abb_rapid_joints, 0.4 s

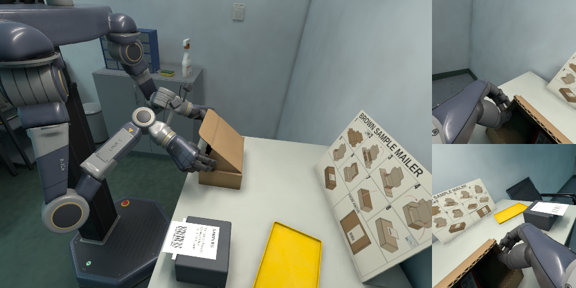R joints 54 25 -103 122 -33 -90 129, 470 -102 897, 71 38 -59, 48 -88 1, 1, tips 15 40 125, 23 57 126, 5 54 125, -10 43 56, -22 42 51. L joints 59 25 -106 123 -32 -88 129, 471 116 896, 72 -38 -59, -47 -88 0, 3, tips 15 -35 125, 24 -55 126, 6 -51 124, -10 -43 56, -22 -42 51. Torso joints 521. Base. Camera 527 -619 1319, -7 82 -56, 99 13 6
T_ROB_R: MoveAbsJ [53.9,24.7,-103.1,121.9,-32.9,-89.8,129.1], vmax, fine, tool0;
T_ROB_R: g_MoveTo 0.6;
T_ROB_R: Set_thumb [14.9,39.8,124.8];
T_ROB_R: Set_index [23.4,57.1,126.0];
T_ROB_R: Set_middle [5.3,53.8,124.8];
T_ROB_R: Set_ring [-10.5,43.1,55.9];
T_ROB_R: Set_little [-22.0,41.6,51.2];
T_ROB_L: MoveAbsJ [59.1,25.3,-106.1,122.7,-32.2,-88.1,128.9], vmax, fine, tool0;
T_ROB_L: g_MoveTo 3.3;
T_ROB_L: Set_thumb [15.1,-34.7,124.8];
T_ROB_L: Set_index [24.3,-54.9,126.0];
T_ROB_L: Set_middle [5.5,-51.1,123.7];
T_ROB_L: Set_ring [-10.5,-42.6,55.7];
T_ROB_L: Set_little [-22.0,-42.2,50.7];
Set_torso [520.6];
Set_base [0.0,0.0,0.0];

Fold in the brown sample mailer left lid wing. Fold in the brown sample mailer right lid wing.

T_ROB_R: MoveAbsJ [54.3,25.1,-103.2,121.9,-31.2,-88.9,128.4], vmax, fine, tool0;
T_ROB_R: g_MoveTo 0.0;
T_ROB_R: Set_thumb [15.4,63.2,115.3];
T_ROB_R: Set_index [20.7,40.1,119.0];
T_ROB_R: Set_middle [5.2,44.8,120.8];
T_ROB_R: Set_ring [-10.2,42.5,55.9];
T_ROB_R: Set_little [-21.3,40.6,52.0];
T_ROB_L: MoveAbsJ [59.1,25.3,-105.9,122.8,-31.8,-87.9,128.7], vmax, fine, tool0;
T_ROB_L: g_MoveTo 19.4;
T_ROB_L: Set_thumb [15.1,-29.3,124.8];
T_ROB_L: Set_index [24.0,-66.3,125.0];
T_ROB_L: Set_middle [5.6,-61.3,124.8];
T_ROB_L: Set_ring [-10.5,-41.6,59.7];
T_ROB_L: Set_little [-22.0,-41.2,53.7];
Set_base [0.1,-0.1,0.0];
